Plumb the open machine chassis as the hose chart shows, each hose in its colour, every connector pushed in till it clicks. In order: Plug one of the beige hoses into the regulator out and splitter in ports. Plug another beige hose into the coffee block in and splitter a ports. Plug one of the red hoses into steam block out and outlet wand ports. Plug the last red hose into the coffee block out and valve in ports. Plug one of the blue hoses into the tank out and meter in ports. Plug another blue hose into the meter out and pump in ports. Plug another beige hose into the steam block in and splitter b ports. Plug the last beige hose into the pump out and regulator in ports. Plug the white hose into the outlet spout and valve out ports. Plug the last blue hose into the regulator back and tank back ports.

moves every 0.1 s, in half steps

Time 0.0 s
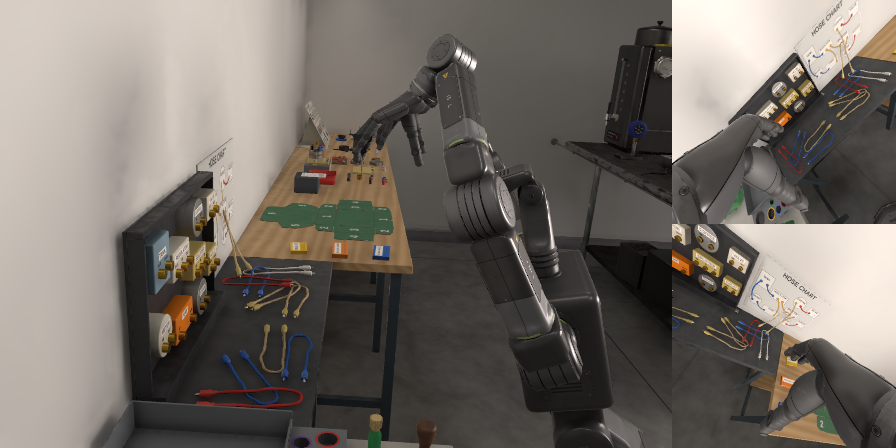C517 R546567656500600500403500524096t515488623i521606624m504606625r487607622l472604602e609583666 L529554548500600500597500476096t515512623i521394624m504394625r487393622l472396602e563562488

R502498497 L502498497
R502494497 L502494497
R505484496e501488498 L505486496e503488500
R508470496502500501500e504476498 L508474496502500501500e504476498
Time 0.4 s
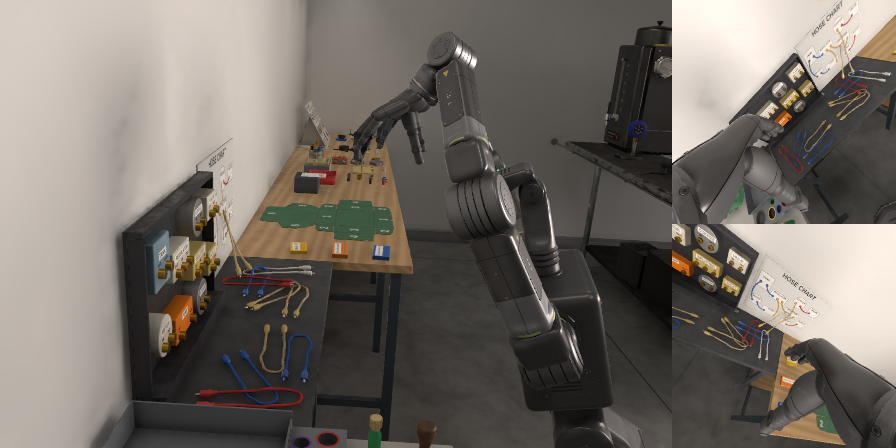C517 R546565657500600500403500524096t515488623i521606624m504606625r487607622l472604602e609582665 L529552548500600500597500476096t515512623i521394624m504394625r487393622l472396602e563561488

R509460494e507466498 L512462494e505466496
R506456495e505460496 L508456493500500503500e504460501
R504448495499500502500e506452492 L504448495e508456506
R502442497e502446487 L501442498e509454514
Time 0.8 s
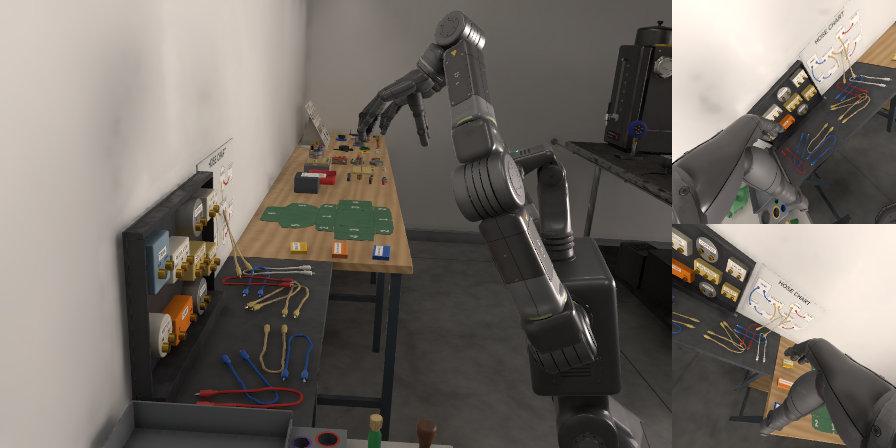C517 R548555656499600500403499524096t515488623i521606624m504606625r487607622l472604602e611574664 L531542547498600500597502476096t515512623i521394624m504394625r487393622l472396602e565553488

R501446498e504448488 L501448498e506456512
R501452498502500501500e506452492 L501454498e505458504
R501458496e508456496 L501458496e504460501
R501456496e508454493 L501456496e505458504
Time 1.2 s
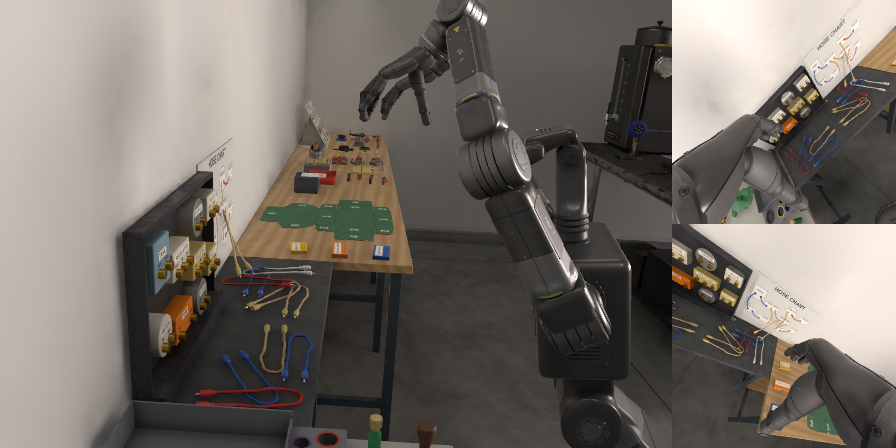C517 R548546656499600500403499524096t515488623i521606624m504606625r487607622l472604602e612563662 L531533547499600500597501476096t515512623i521394624m504394625r487393622l472396602e566544490

R500452497e504452491 L501454496e505458506
R501454498e506454492 L500456497e505460504
R500456497e506454492 L501456498e506458505
R500458497e505456494 L501458498e505460504
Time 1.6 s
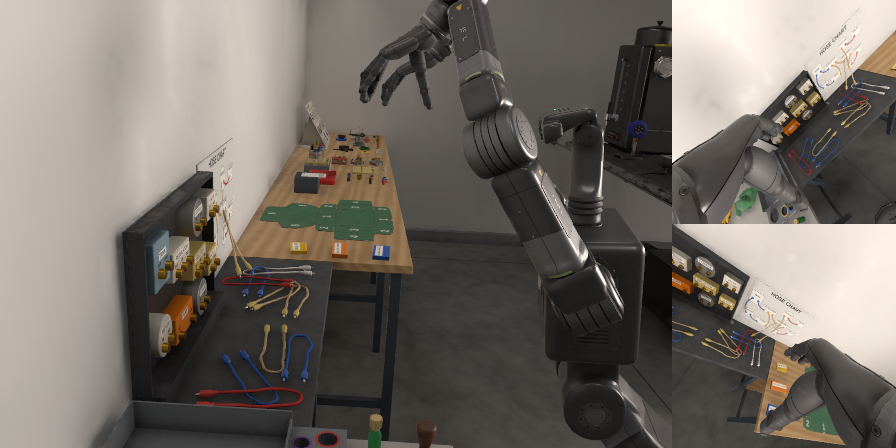C517 R547537656499600500403499524096t515488623i521606624m504606625r487607622l472604602e614554660 L531524547499600500597501476096t515512623i521394624m504394625r487393622l472396602e568536491

R500458497e505456494 L501458498e503462502
R501456496500500500500e505454494 L500458497e503460502
R501454496e503452492 L498456496e505458504
R500456497e504456495 L499458494e503460502
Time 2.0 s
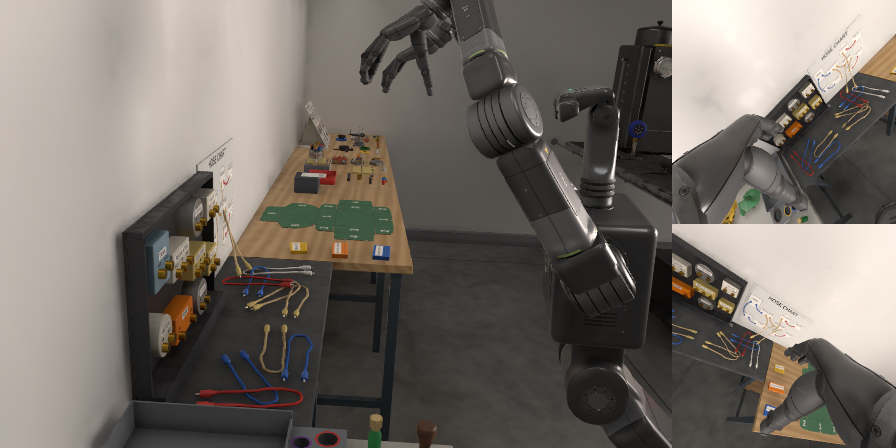C517 R547528656499600500403499524096t515488623i521606624m504606625r487607622l472604602e614544659 L530515547499600500597501476096t515512623i521394624m504394625r487393622l472396602e569527492

R500458497e504456495 L498458496e502462504
R500458497e502456494 L500458497e504460505
R500458497501500498500e502458494 L500460497501500498500e504460505
R500458497e502456494 L500458497e504460505
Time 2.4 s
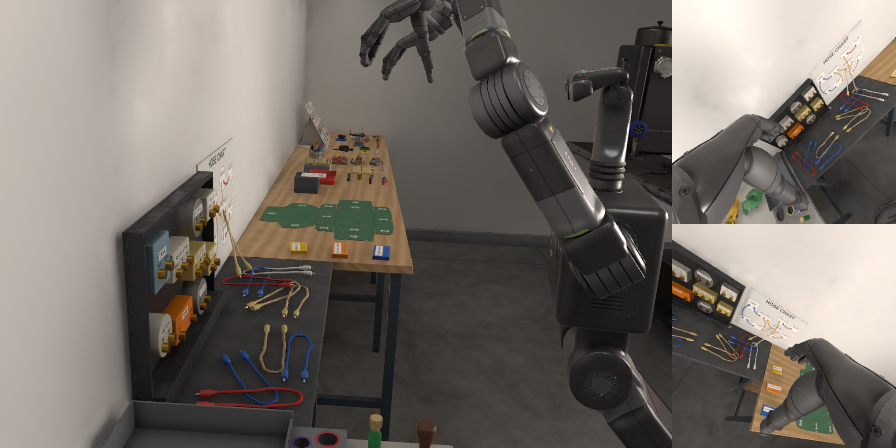C517 R547520656500600500403500524096t515488623i521606624m504606625r487607622l472604602e615535658 L530507547499600501597501476096t515512623i521394624m504394625r487393622l472396602e569519493

R500456497e501456496 L500458497500500500500e504460505
R500458497e501458496 L500460497e502460504
R500460497e501460498 L500460497500500500500e502462501
R498462496500500500500e502462501 L498462496e500462500
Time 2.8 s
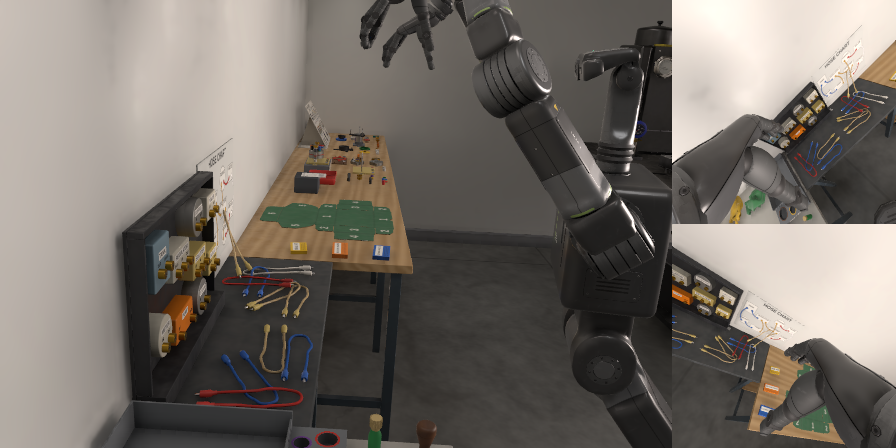C517 R546512657500600500403500524096t515488623i521606624m504606625r487607622l472604602e615527657 L530499548500600500597500476096t515512623i521394624m504394625r487393622l472396602e570511493

R498466496e502464504 L498466496e496464495
R500474497e502474507 L498476496e493472492
R501484496e501486506 L500486497e494484495
R501494496
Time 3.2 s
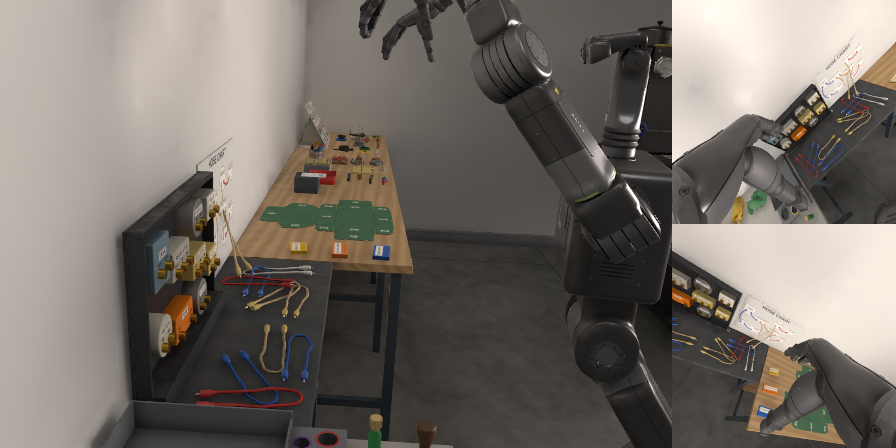C517 R546508656500600500403500524096t515488623i521606624m504606625r487607622l472604602e615521658 L529495548500600500597500476096t515512623i521394624m504394625r487393622l472396602e569505492

hold
hold
L504496495500500500500
hold
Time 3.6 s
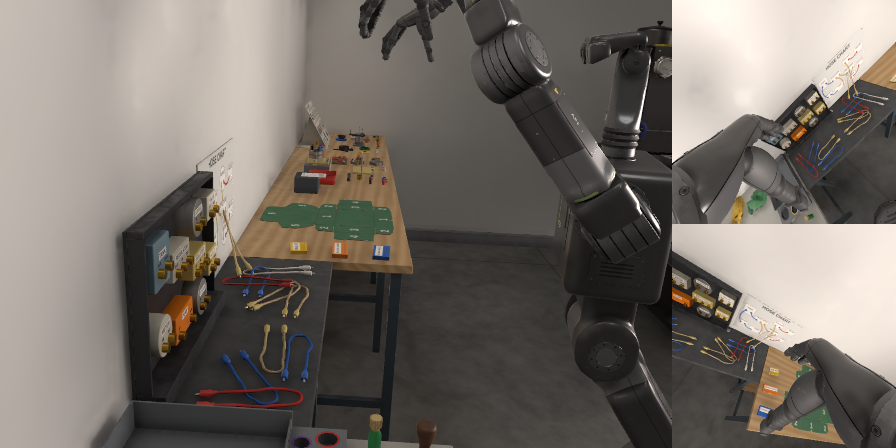C517 R546508657500600500403500524096t515488623i521606624m504606625r487607622l472604602e615521658 L529495548500600500597500476096t515512623i521394624m504394625r487393622l472396602e569505492

hold
Li499500500m500505500r500501500
Li497500500m500529496r500518501l500505503
Li496500500m501553477r501547490l503533506
Li495500500m502551460r502562461l507560489
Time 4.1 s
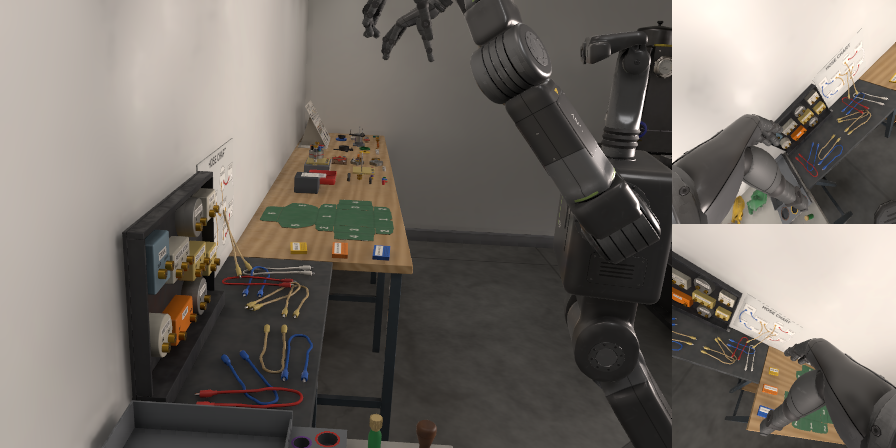C517 R546508657500600500403500524096t515488623i521606624m504606625r487607622l472604602e615521658 L529495548500600500597500476092t515512623i519394624m504415623r488406623l472400605e569505492

Lm502529456r502542450l507556459
Lr501515459l502527455
Lm500501490r501502481l501504474
Lm500501497
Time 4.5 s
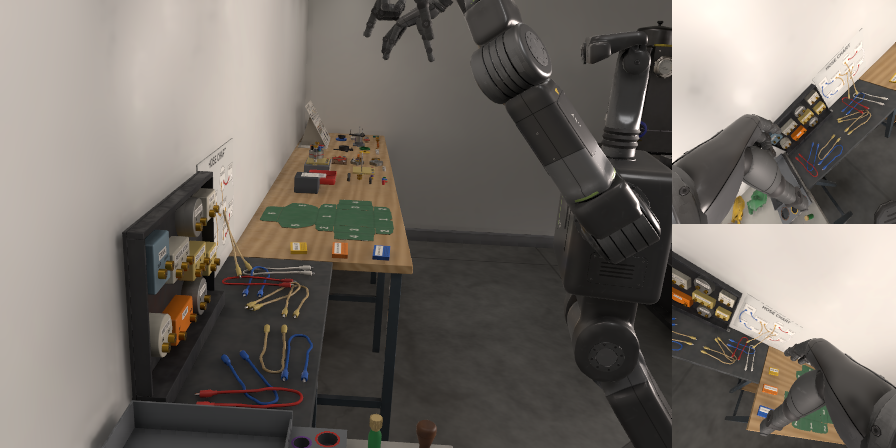C517 R546508657500600500403500524096t515488623i521606624m504606625r487607622l472604602e615521658 L529495548500600500597500476072t515512623i515395624m506456575r490459568l478461564e569505492

Lr500500498l501500498
hold
Ll500500498
Ri498500500m500487500r500495501 Ll500500498
Ri496500500m500461491r500472499l501485506
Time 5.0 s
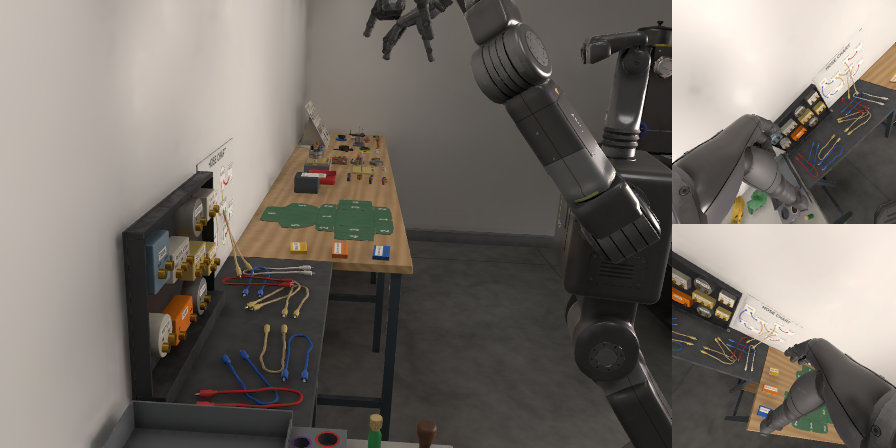C517 R546508657500600500403500524096t515488623i520606624m504597625r487603622l472604603e615521658 L529495548500600500597500476072t515512623i515395624m506457574r490460566l479461561e569505492

Ri495500500m501444468r501440477l505454502 Ll500500498
Rm502456454r502443452l507438477
Ri498500500m502479461r506469449l506455454
Rm501495481r502493473l504484459
